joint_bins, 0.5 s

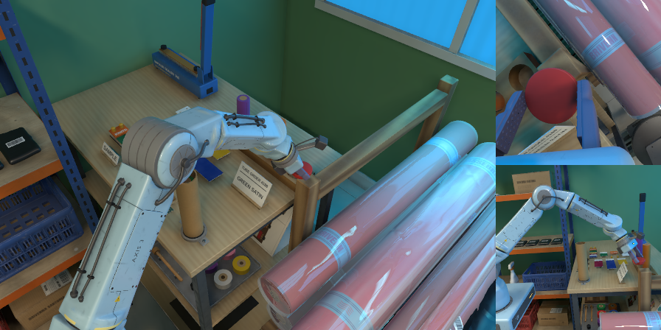R joints -20 42 -9 83 -44 39 -122, 724 98 166, 51 -28 -82, -48 -88 0, 56. Torso joints 542. Base. Camera 125 -365 917, 47 54 -69, 75 -66 0

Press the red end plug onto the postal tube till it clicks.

99 81 125 178 114 132 142 164 128 128 128 128
